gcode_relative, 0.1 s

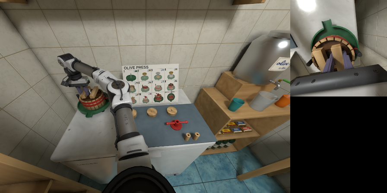R 816 323 136, -2 -1 -100, 4 100 -1, 25. Base. Head -8 41. Camera 254 -12 553, 75 -11 -65, -14 -99 0

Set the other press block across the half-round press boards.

G91 G1 X-0.6 Y-0.1 Z-0.3 A0.0 B0.0 C0.0 S0.0
